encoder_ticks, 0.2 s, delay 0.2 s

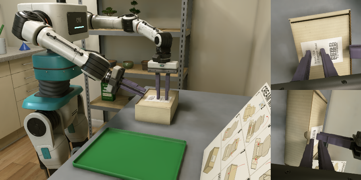R joints 65 9 -116 115 -6 -114 26, 453 -30 103, 93 -10 -35, 35 -4 94, 12. L joints 90 -7 -106 47 101 -77 -43, 549 -40 89, 1 -1 -100, -99 12 -1, 27. Torso joints 409. Base. Camera 626 -1027 454, -19 93 -32, 98 20 -1
2784,2150,733,3355,1977,752,2342,12,3068,1969,839,2587,3192,1169,1555,27,409,0,0,2048

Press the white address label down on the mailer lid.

2713,2356,736,3494,1789,768,2274,12,3117,2016,825,2714,3215,1177,1623,27,408,0,0,2048
